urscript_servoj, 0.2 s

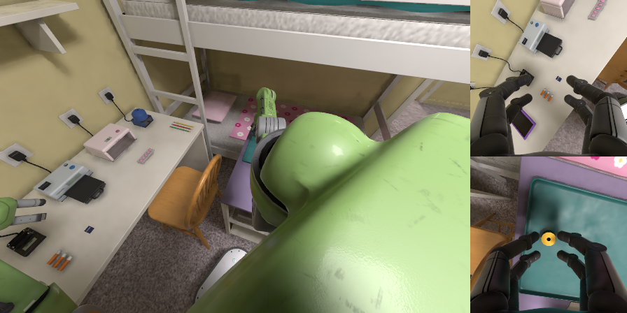R joints 56 48 28 11 32 -103 121, 418 -701 60, 1 -2 -100, -82 -57 0, 27, tips 18 -21 147, 18 22 146, -18 22 147, -18 -22 147. L joints 0 -9 91 57 47 -131 97, 600 192 334, 57 0 -82, -54 -75 -38, 56, tips 18 36 146, 18 -36 146, -18 -36 146, -18 36 146. Torso joints 661. Base. Head -50 52. Camera 82 -61 741, 39 -47 -79, -77 -64 0
servoj([0.9823, 0.8308, 0.4948, 0.1851, 0.5623, -1.7944, 2.1099]) # right
rq_move(200) # right
set_thumb([0.018, -0.021, 0.147]) # right
set_index([0.018, 0.022, 0.146]) # right
set_middle([-0.018, 0.022, 0.147]) # right
set_ring([-0.018, -0.022, 0.147]) # right
servoj([-0.0084, -0.1524, 1.5887, 0.9891, 0.8259, -2.2845, 1.6853]) # left
rq_move(143) # left
set_thumb([0.018, 0.036, 0.146]) # left
set_index([0.018, -0.036, 0.146]) # left
set_middle([-0.018, -0.036, 0.146]) # left
set_ring([-0.018, 0.036, 0.146]) # left
set_torso([0.661])
set_base([0.000, 0.000, 0.0000])
set_head([-0.8762, 0.9079])

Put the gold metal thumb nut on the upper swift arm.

servoj([0.9818, 0.8473, 0.4692, 0.2046, 0.5778, -1.8319, 2.1256]) # right
rq_move(201) # right
set_thumb([0.018, -0.022, 0.146]) # right
servoj([-0.0069, -0.1566, 1.6051, 0.9751, 0.8241, -2.2808, 1.6827]) # left
rq_move(142) # left
set_torso([0.659])
set_base([0.000, 0.000, -0.0001])
